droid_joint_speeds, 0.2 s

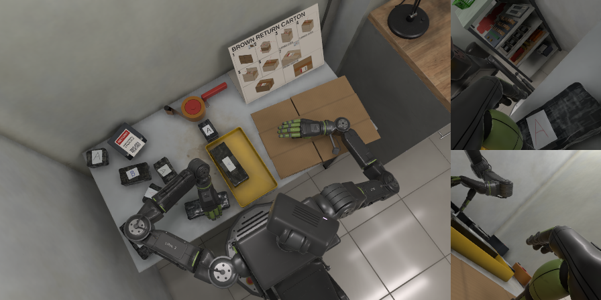R joints -19 49 15 103 144 -63 -101, 372 -275 73, 45 70 -55, 13 56 82, 96, tips 15 -13 122, 21 106 124, 4 106 125, -13 107 122, -28 104 102. L joints 88 38 -97 113 118 -102 -118, 295 164 65, -1 1 -100, 96 -26 -1, 93, tips 16 8 124, 21 -97 127, 4 -102 125, -13 -102 122, -28 -100 105. Torso joints 300. Base. Camera 52 121 1482, 27 -9 -96, -51 -86 -6

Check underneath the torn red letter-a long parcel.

[0.00, 0.00, 0.00, 0.00, 0.00, 0.00, 0.00, 0.00, 0.000, 0.000, 0.000, 0.000, 0.000, 0.000, 0.000, 0.000, 0.000, 0.000, 0.000, 0.000, 0.000, 0.000, 0.000, -0.01, 0.00, 0.00, -0.02, -0.01, -0.01, -0.02, 0.03, 0.000, 0.000, 0.000, 0.000, 0.000, 0.000, 0.000, 0.000, 0.000, 0.000, 0.000, 0.000, 0.000, 0.000, 0.000, 0.000, 0.000, 0.000, 0.00]
